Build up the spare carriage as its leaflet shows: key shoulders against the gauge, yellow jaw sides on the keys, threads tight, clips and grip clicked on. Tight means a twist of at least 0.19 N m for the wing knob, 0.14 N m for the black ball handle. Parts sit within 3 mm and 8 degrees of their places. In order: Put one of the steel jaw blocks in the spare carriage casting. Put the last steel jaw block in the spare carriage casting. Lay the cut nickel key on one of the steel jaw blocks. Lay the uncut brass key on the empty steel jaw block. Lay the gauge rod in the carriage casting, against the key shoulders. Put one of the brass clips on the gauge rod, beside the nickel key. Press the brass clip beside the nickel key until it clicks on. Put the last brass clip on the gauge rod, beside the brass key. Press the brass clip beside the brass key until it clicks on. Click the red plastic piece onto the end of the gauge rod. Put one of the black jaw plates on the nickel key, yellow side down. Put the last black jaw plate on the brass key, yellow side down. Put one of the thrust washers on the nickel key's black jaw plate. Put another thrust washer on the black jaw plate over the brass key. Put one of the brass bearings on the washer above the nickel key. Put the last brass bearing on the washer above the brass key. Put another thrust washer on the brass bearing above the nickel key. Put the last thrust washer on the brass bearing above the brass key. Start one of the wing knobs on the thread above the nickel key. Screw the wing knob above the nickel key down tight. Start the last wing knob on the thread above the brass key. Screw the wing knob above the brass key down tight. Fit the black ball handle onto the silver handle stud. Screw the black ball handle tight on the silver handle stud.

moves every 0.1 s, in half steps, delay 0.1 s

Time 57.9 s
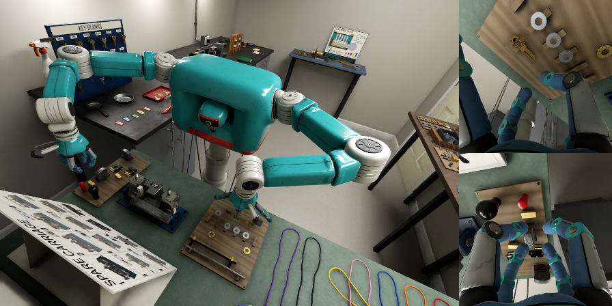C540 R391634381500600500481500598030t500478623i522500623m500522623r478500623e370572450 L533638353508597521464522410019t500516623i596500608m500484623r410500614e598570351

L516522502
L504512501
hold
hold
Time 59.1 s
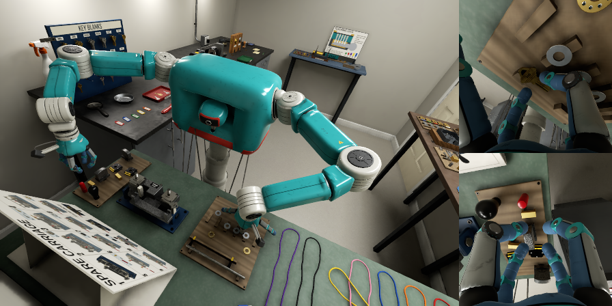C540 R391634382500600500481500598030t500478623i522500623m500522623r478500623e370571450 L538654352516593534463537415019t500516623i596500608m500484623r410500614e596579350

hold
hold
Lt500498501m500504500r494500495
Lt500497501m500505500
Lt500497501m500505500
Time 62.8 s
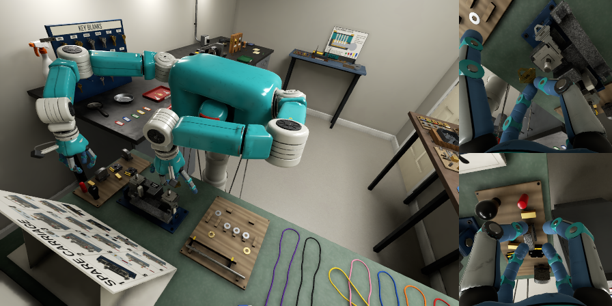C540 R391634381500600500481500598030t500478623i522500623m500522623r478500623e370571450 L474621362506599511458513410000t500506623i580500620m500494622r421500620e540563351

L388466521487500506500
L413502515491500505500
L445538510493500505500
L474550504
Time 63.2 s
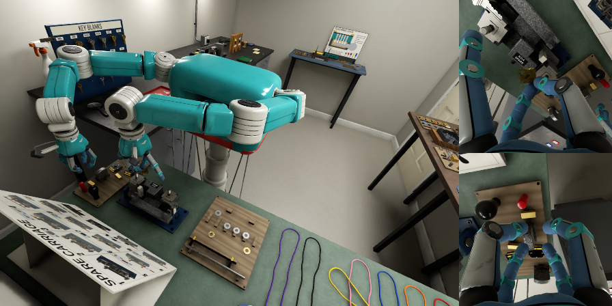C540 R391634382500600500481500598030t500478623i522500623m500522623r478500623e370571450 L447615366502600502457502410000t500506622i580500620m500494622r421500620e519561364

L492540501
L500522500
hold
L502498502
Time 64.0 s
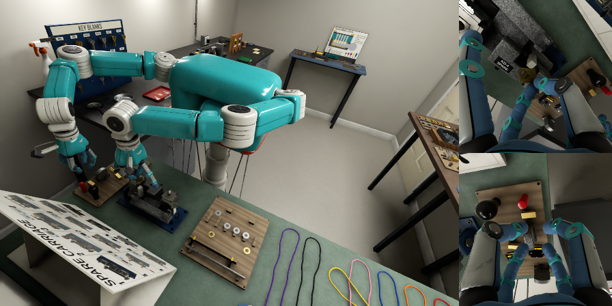C540 R391634381500600500481500598030t500478623i522500623m500522623r478500623e370571450 L444624366500600500457500410000t500506622i580500620m500494622r421500620e516566365

L502528500501500506500
L500526500499500506500
L500522502
L500514502
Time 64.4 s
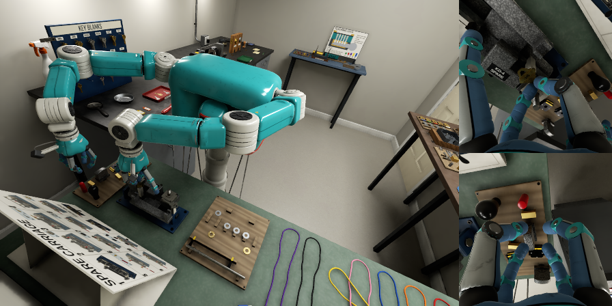C540 R391634381500600500481500598030t500478623i522500623m500522623r478500623e370571450 L444630366496600501457499410000t500506622i580500620m500494622r421500620e518569363

L501508504
L503502504
L503498504
hold
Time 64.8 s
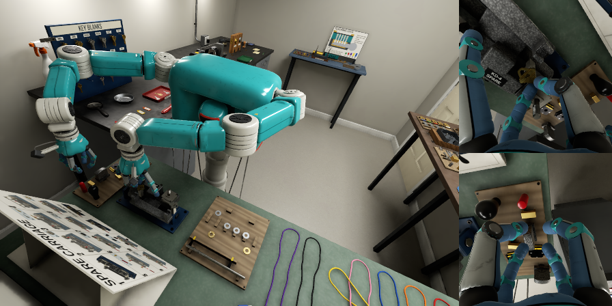C540 R391634381500600500481500598030t500478623i522500623m500522623r478500623e370571450 L444633366495600500457498410000t500506623i580500620m500494622r421500620e518570363

hold
Lt500496498i501500499m500505497r498500499
Lt500501499i508500495m500500498r492500496
Lt500506500i513500491m500494500r486500491
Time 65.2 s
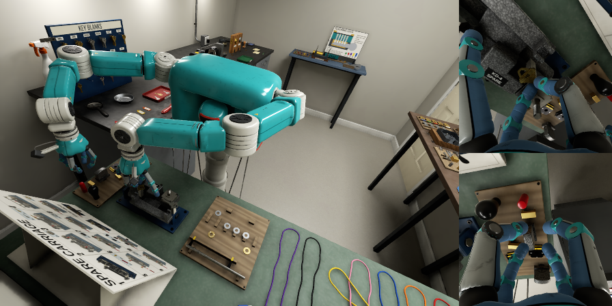C540 R391634381500600500481500598030t500478623i522500623m500522623r478500623e370571450 L444633366495600500457498410000t500506623i580500620m500494622r421500620e518570363

Lt500508501i511500493m500492501r489500493
Li510500493m500492502r490500492
Li506500495r493500495
Lt500501500i504500496
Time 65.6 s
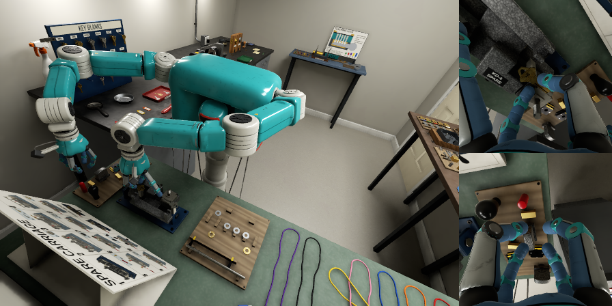C540 R391634381500600500481500598030t500478623i522500623m500522623r478500623e370571450 L444633366495600500457498410010t500512623i591500613m500489622r409500613e518570363

hold
L500486502i502500498
L500468502i502500498
L502458502i502500498
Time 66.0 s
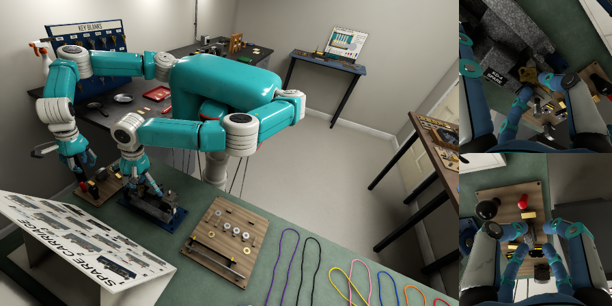C540 R391634381500600500481500598030t500478623i522500623m500522623r478500623e370571450 L444632366495600500457498410015t500514623i593500611m500486623r404500608e518570363

L502458502
L502470502i502500498
L500484502i504500496
L500494502
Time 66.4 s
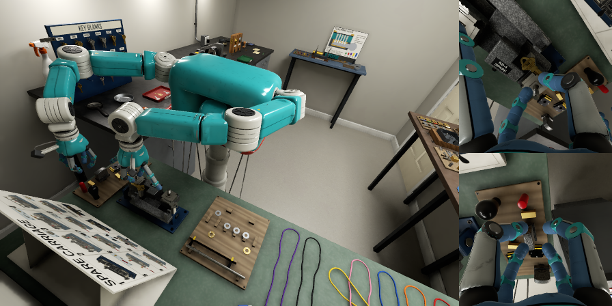C540 R391634381500600500481500598030t500478623i522500623m500522623r478500623e370571450 L444625366495600500457498410015t500514623i592500612m500486623r404500608e518566363

hold
hold
Lt500503501i503500497m500497501r501500501
Lt500517505i498500502m500483505r507500505
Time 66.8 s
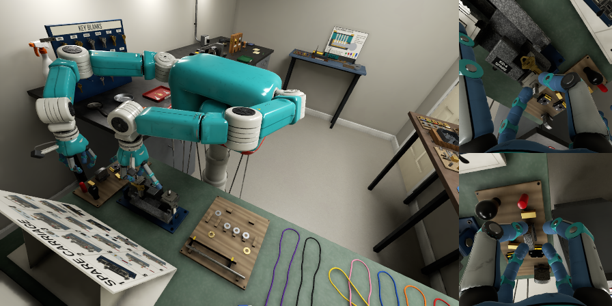C540 R391634381500600500481500598030t500478623i522500623m500522623r478500623e370571450 L444624366495600500457498410015t500514623i592500612m500486623r404500608e518565363

Lt500538505i489500507m500462505r515500510
Lt500550500i483500510m500449500r520500513
Lt500540496i484500508m500455495r518500510
Lt500525494m500472494
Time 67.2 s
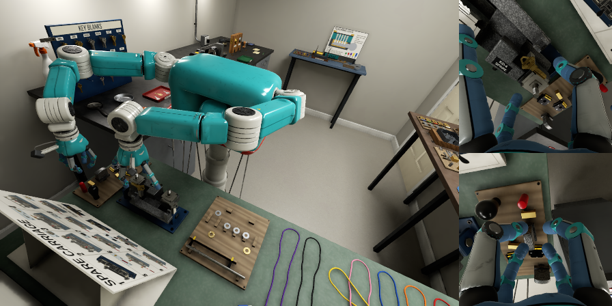C540 R391634381500600500481500598030t500478623i522500623m500522623r478500623e370571450 L444624366495600500457498410061t500538629i586500616m500464629r413500615e518565363

Li495500502
hold
hold
Lt500501500
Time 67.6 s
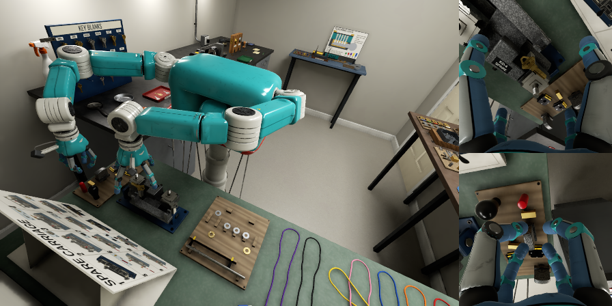C540 R391634381500600500481500598030t500478623i522500623m500522623r478500623e370571450 L444624366495600500457498410126t500572623i573500623m500428624r427500623e518565363

L502490502500502500500t500490500i491500500m500508499r509500500
L506478499500504500500t500487500i487500500m500512499r513500500
L513474492500512500500i488500500m500511500r512500500
L526480482500526500500t500492500i489500500m500511500r511500500
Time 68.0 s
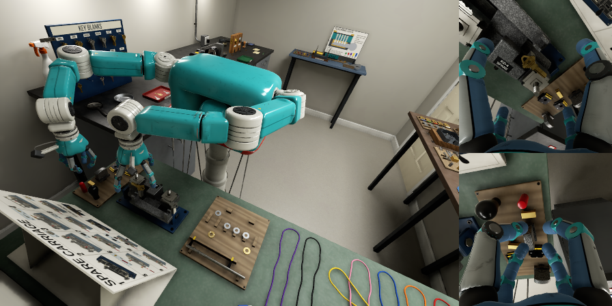C540 R391634381500600500481500598030t500478623i522500623m500522623r478500623e370571450 L444622366495600500456498410116t500564624i566500624m500435623r435500623e519564363

L540490472500540498500t500494500i488500500m500512500r512500500
L551500466498552498500t500495500i488500500m500512500r512500500
L559504461498562498500t500495500i489500500m500511500r512500500
L566506455498568498500t500494500i488500500m500512500r512500500
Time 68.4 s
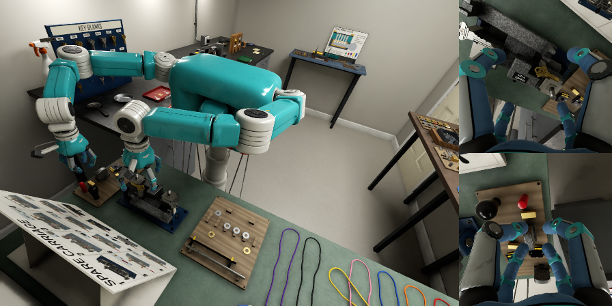C540 R391634381500600500481500598030t500478623i522500623m500522623r478500623e370571450 L452620360496600501433498426094t500555623i552500623m500448623r448500623e526564358

L568506453498570500500t500493500i488500500m500512500r512500500
L568506453498570500500t500492500i488500500m500512500r512500500
L568506453498570498500t500491500i488500500m500512500r512500500
L568506453497570496500t500491500i488500500m500512500r512500500
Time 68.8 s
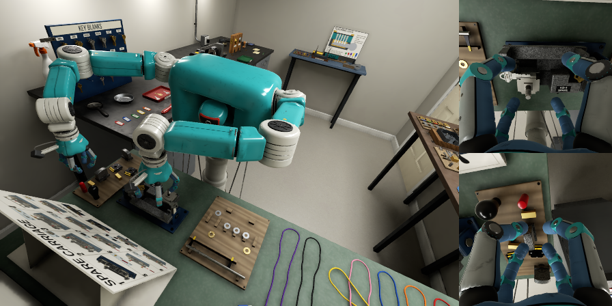C540 R391634381500600500481500598030t500478623i522500623m500522623r478500623e370571450 L467622350497600501405497470074t500548623i539500623m500461623r462500623e540565350

L568508453498572498500t500488500i487500500m500512500r512500500
L568508453498572498500t500488500i488500500m500512500r511500500
L568506453498570498500t500488500i494500500m500506500r506500500
L568506453498570498500t500487500i495500500m500505500r505500500
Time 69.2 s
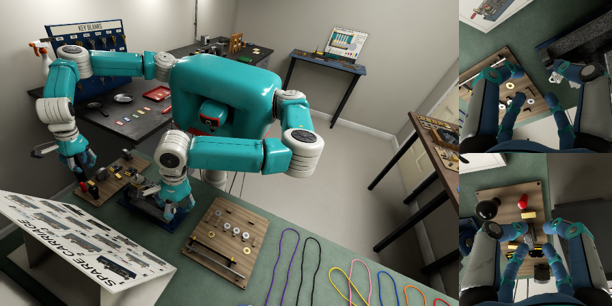C540 R391634381500600500481500598030t500478623i522500623m500522623r478500623e370571450 L481625339498600501403498523048t500535623i525500624m500474623r475500623e554567347

L568506453498570498500t500497500i496500499m500503499r503500499
L566506455498570498500t500496498i491500497m500509497r509500497
L564508458498570498500t500497500i499500500m500501500r501500500
L562510458498568498500t500494498i496500498m500505498r505500498
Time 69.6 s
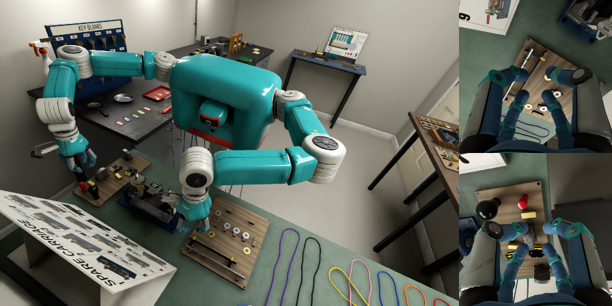C540 R391634381500600500481500598030t500478623i522500623m500522623r478500623e370571450 L494626330499600500423499564034t500526623i521500623m500479623r479500623e566569345

L551518464498556498500t500494499i495500498m500505498r505500498
L535532476500536498500t500501500i502500500m500498500r498500500
L520540487500520500500t500499500i498500500m500502500r501500500
L513540492500512500500t500500501i506500502m500495502r494500502
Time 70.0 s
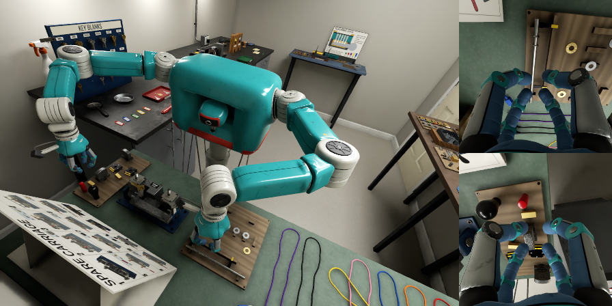C540 R391634381500600500481500598030t500478623i522500623m500522623r478500623e370571450 L506630321500600499458501591022t500520622i515500621m500485621r485500621e574572345

L508536497t500499501
L502530500
L500520502
hold
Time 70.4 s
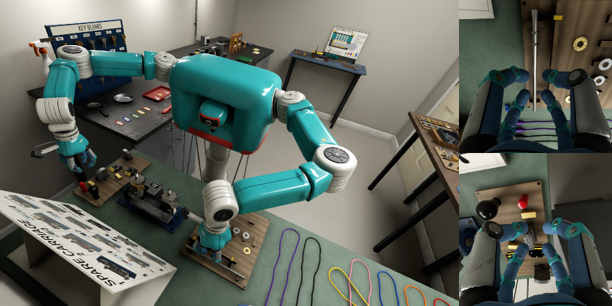C540 R391634381500600500481500598030t500478623i522500623m500522623r478500623e370571450 L509640320500600500465500594027t500521623i520500623m500481623r480500623e575576345

hold
hold
L502512500
L504530497500502500500
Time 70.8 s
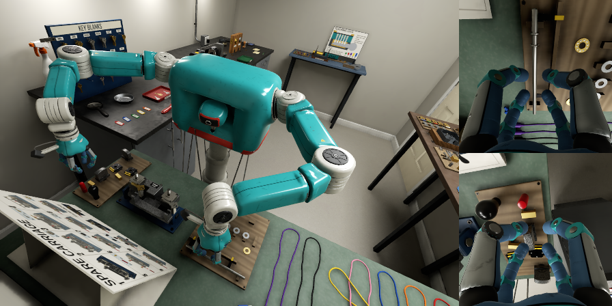C540 R391634381500600500481500598030t500478623i522500623m500522623r478500623e370571450 L509641320500600500465501594027t500521623i521500623m500480623r479500623e575577345

L504540499
L500540500
L500530502
L502518502
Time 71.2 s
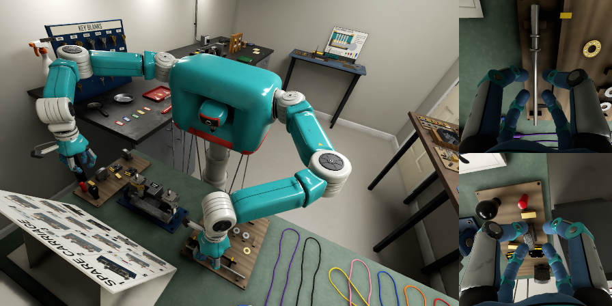C540 R391634381500600500481500598030t500478623i522500623m500522623r478500623e370571450 L509649319500600500466500594027t500521623i521500623m500480623r479500623e574581345

L502508502
hold
hold
Lt500496500i496500500m500503500r503500500
Lt500495500m500504500r504500500
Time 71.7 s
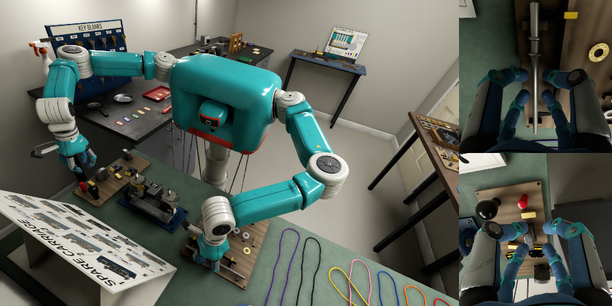C540 R391634381500600500481500598030t500478623i522500623m500522623r478500623e370571450 L509653319500600500466501594027t500521623i521500623m500480623r479500623e574582345

Lt500495500i495500500m500504500
Lt500495500i495500500m500504500r504500500
Lt500495500i495500500m500504500r504500500
Lt500495500i495500500m500505500r504500500
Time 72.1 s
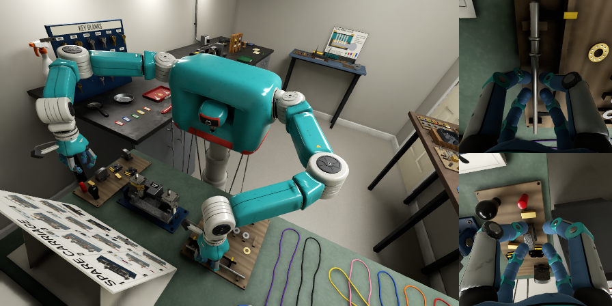C540 R391634381500600500481500598030t500478623i522500623m500522623r478500623e370571450 L509653319500600500466501594018t500515623i516500623m500484623r483500623e574582345

Lt500495500i495500500m500505500r505500500
Lt500500499i500500499m500503500r505500500
Lt500501499i501500499m500500499r505500500
Lt500497498i496500498m500503498r501500499
Lt500492497i490500496m500509496r506500496
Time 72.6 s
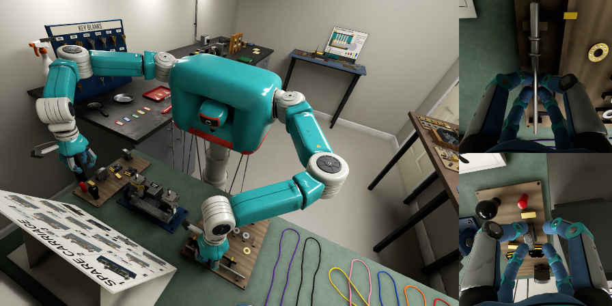C540 R391634381500600500481500598030t500478623i522500623m500522623r478500623e370571450 L509652319500600500466501594013t500513623i514500623m500486623r488500624e574582345

Lt500488495i484500492m500515492r513500492
Lt500487494i482500491m500518490r516500490
Lt500492496i489500495m500511494r509500495
hold
hold
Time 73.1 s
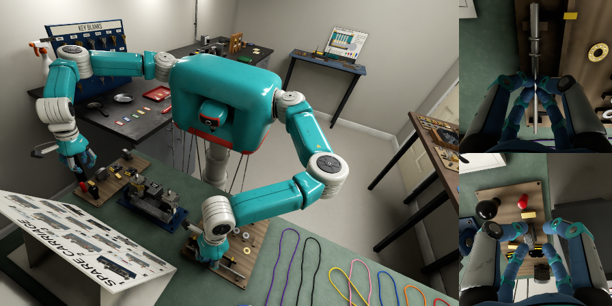C540 R391634381500600500481500598030t500478623i522500623m500522623r478500623e370571450 L509652319500600500466501594006t500509623i510500622m500490622r490500622e574582345

L500476502t500492496
L500450502
L495418505i488500494m499512494r510500495
L484400513t500492495i487500492m499513493r512500494
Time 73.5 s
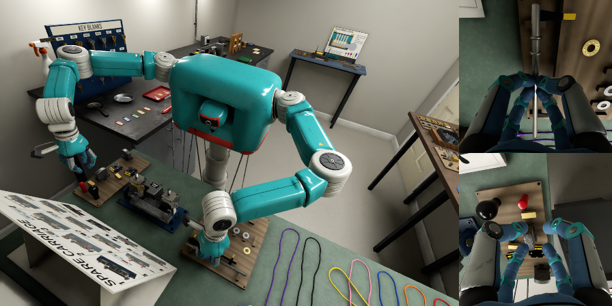C540 R391634381500600500481500598030t500478623i522500623m500522623r478500623e370571450 L509646319501600500466500594006t500508622i510500623m500490622r490500622e575580345

L456412529t500491495i485500491m499514492r513500493
L426438546t500490494i484500490m499515491r514500492
L408462557
L404476559e412486505
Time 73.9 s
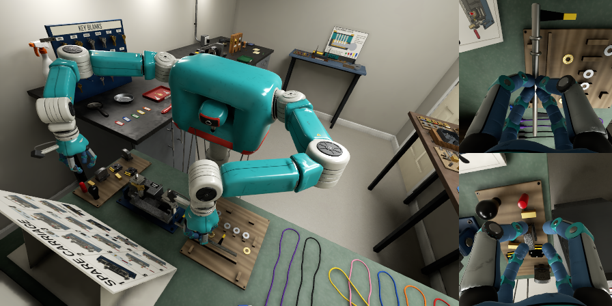C540 R391634381500600500481500598030t500478623i522500623m500522623r478500623e370571450 L497630326500600500466501594006t500508622i510500623m500490622r490500622e569572345

L402480562
L403480564
L403482564
L404482559
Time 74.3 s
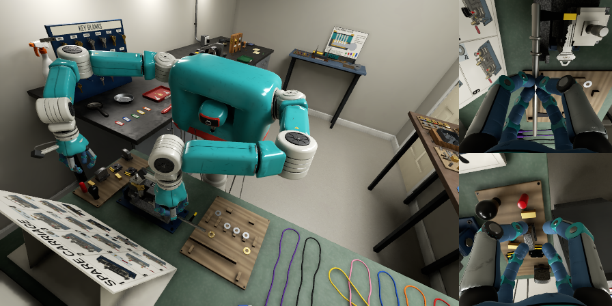C540 R391634381500600500481500598030t500478623i522500623m500522623r478500623e370571450 L475626339501600500466501594006t500508622i510500623m500490622r490500622e549569347

L413482554
L428486547500500500500
L456500531
L480514515
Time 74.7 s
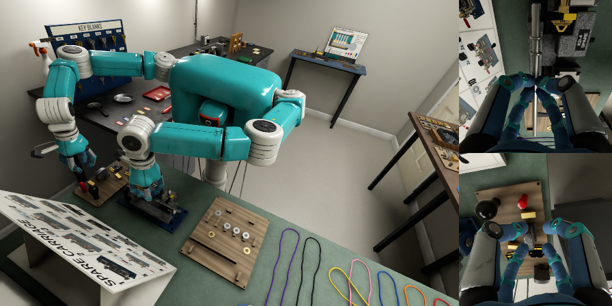C540 R391634381500600500481500598030t500478623i522500623m500522623r478500623e370571450 L458624350501600500466500594006t500508622i510500623m500490622r490500622e530568355

L494512503
hold
hold
hold
L502510502500498502500
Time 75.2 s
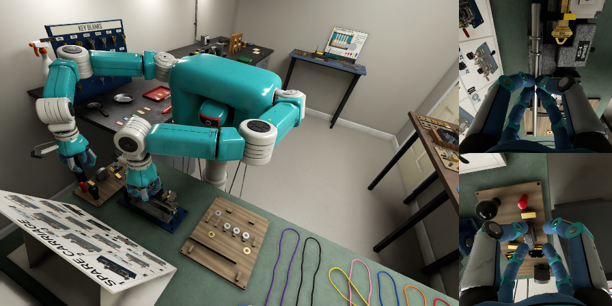C540 R391634381500600500481500598030t500478623i522500623m500522623r478500623e370571450 L456626350501600500466500594006t500508622i510500623m500490622r490500622e528570356

L502522502499498504500
L502522502499498504500
L502516502
L502514502500500500500
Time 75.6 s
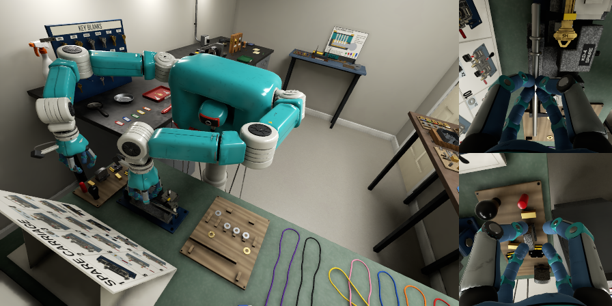C540 R391634381500600500481500598030t500478623i522500623m500522623r478500623e370571450 L456630350498600499465500594006t500508622i510500623m500490622r490500622e529572355

L500514502
hold
hold
hold
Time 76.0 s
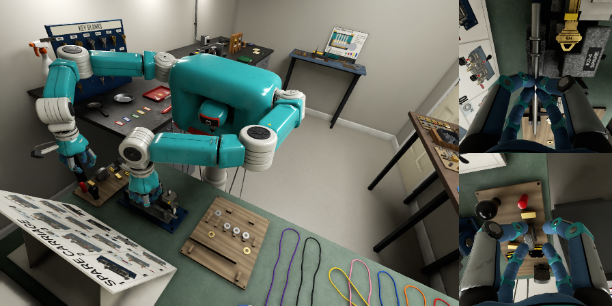C540 R391634381500600500481500598030t500478623i522500623m500522623r478500623e370571450 L456633350498600500465500594005t500508622i510500623m500490622r490500622e529574355

R506516499 L502498502t500491495i485500491
R510536497 Lt500497497i492500494m500508495r507500495
R514554496 Lt500508500i505500499m500496499r495500499
R515562494 L502496502t500516501i514500501m500487501r486500501
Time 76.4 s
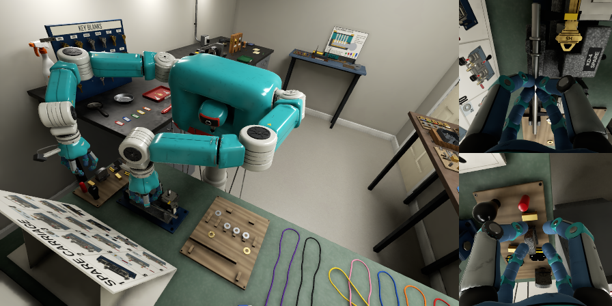C540 R392637381500600500481500598030t500478623i522500623m500522623r478500623e370573449 L456633350498600499465500594005t500508622i510500623m500490622r490500622e529574355

R512558496 Lt500517502i515500501m500485501r485500501
R506548499 Lm500486502r487500502
R502534502 Lt500504501m500493501r494500501
R500520502 L500494502i502500500m500498500
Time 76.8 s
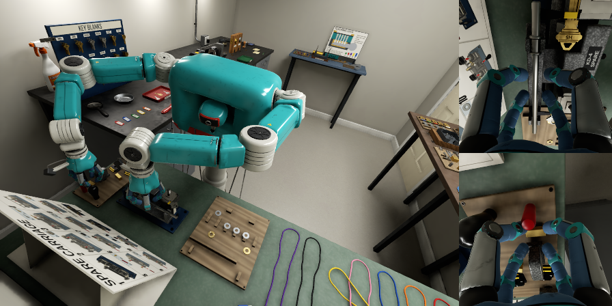C540 R394651380500600500481500598030t500478623i522500623m500522623r478500623e372580446 L456633350499600499465500594034t500525623i523500623m500477623r477500623e529574355

R500508502 L500484502t500499500
L500470502
L500458502
L502454502
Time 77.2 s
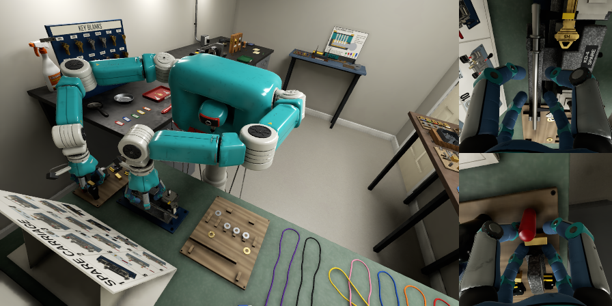C540 R394654380500600500481500598030t500478623i522500623m500522623r478500623e372582446 L456630350498600499465500594037t500525623i525500623m500475623r475500623e529572355

L502460502
L500470502
L500482502
hold
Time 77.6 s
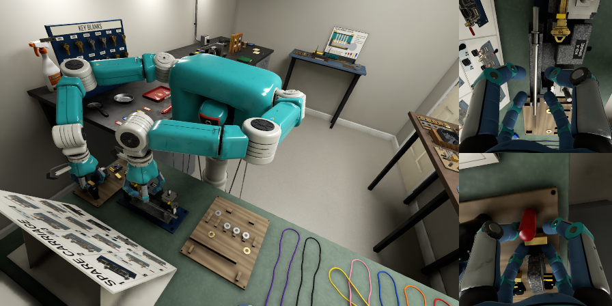C540 R394654380500600500481500598030t500478623i522500623m500522623r478500623e372582446 L456622350498600499465500594036t500525623i525500623m500475623r475500623e529568355

hold
Rt500503500i496500500m500495500r504500500
Rt500504500i495500500m500494500r505500500
Ri495500500r505500500
Rt500504501i494500500m500494500r506500500
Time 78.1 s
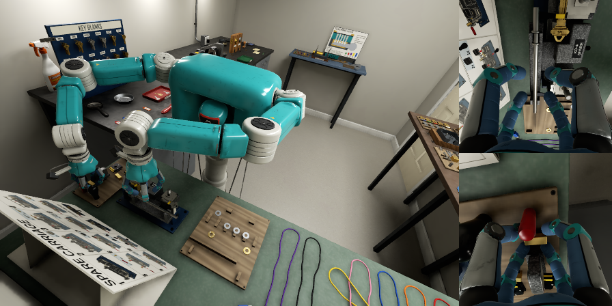C540 R394654380500600500481500598024t500481623i519500623m500518624r481500623e372582446 L456622350498600499465500594036t500525623i525500623m500475623r475500623e529567356

Rt500504501i494500500m500494500r506500500
Rt500505500i499500499m500499499r506500499
Rt500502499i496500498m500495498r504500498
Rt500505497i490500495m500490495r509500495
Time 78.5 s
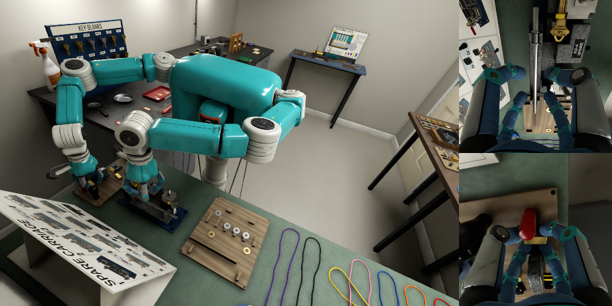C540 R394654380500600500481500598019t500484624i517500624m500516624r484500624e372582446 L456622350498600499465500594036t500525623i525500623m500475623r475500623e529568356

Rt500508495i485500493m500485493r513500493
Rt500509495i485500493m500485493r514500493
Rm500486493
hold
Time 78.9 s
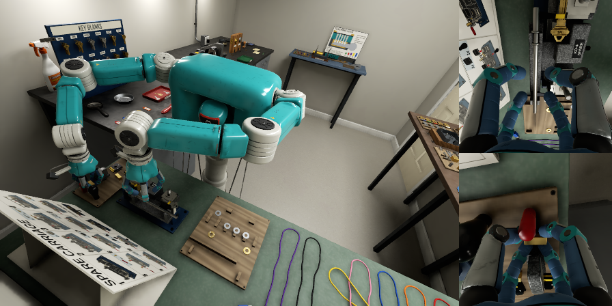C540 R394654380500600500481500598016t500485623i515500623m500514623r486500623e372582446 L456622350498600499465500594036t500525623i525500623m500475623r475500623e529568356

hold
R500472502 L506478501500498500500t500498500i499500500m500501500r502500500
R502444502 L520462499500494500500t500495498i494500498m500507498r507500498
R504414499 L556468495500484500500t500496500i497500500m500503500r503500500
R512396496500496500500 L594484492500474500500t500497499i497500499m500503499r504500499
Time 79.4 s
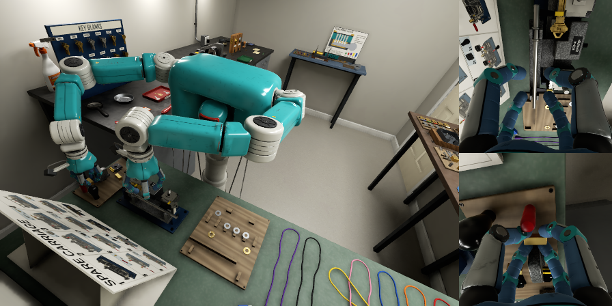C540 R394649380500600500481500598016t500485623i515500623m500514623r486500623e371579447 L458618350499600500463500593033t500523623i524500623m500476623r477500623e531565355

R538400484500478500500 L616492488500468500500t500494498i492500497m500508497r508500497
R568420471500460500500 L620494488502466500500t500499500i499500500m500501500r501500500
R591452460500446500500e540478433 L618496488502466498500t500496499i494500498m500506498r506500498
R602476452500438500500 L618496488502466498500t500501501i502500501m500498501r499500501
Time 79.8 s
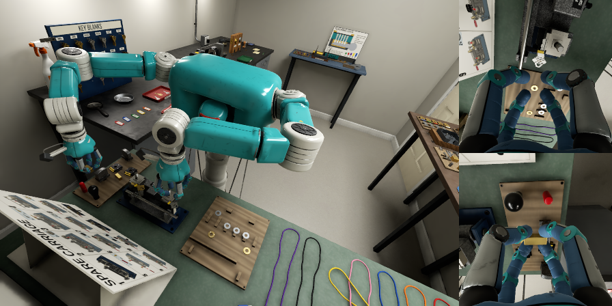C540 R402629376500600500466500594015t500485623i515500623m500514623r486500623e374571443 L481616348498600499443500582022t500518621i518500621m500483621r483500621e553563347

R608488449500436500500 L620494488502466500500t500503501i503500502m500497502r497500502
R610490451500436500500 L620494488502466500500
R610488451498436500500 L618494488502466498500
R608488451498438500500 L614494491500466498500
